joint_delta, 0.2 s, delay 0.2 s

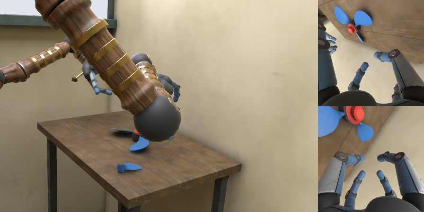R joints 49 43 -100 115 8 -68 71, 707 -7 178, 70 26 -66, 71 -15 69, 60, tips 0 -40 179, 40 0 179, 1 40 179, -39 0 178. L joints 83 24 -66 105 65 -86 -55, 658 346 179, 45 -60 -66, -40 53 -75, 31, tips 0 26 179, 146 0 157, 0 -25 179, -143 0 160. Torso joints 472. Base. Camera -171 -1041 550, 60 75 -27, 79 -61 7

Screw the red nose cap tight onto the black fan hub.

done
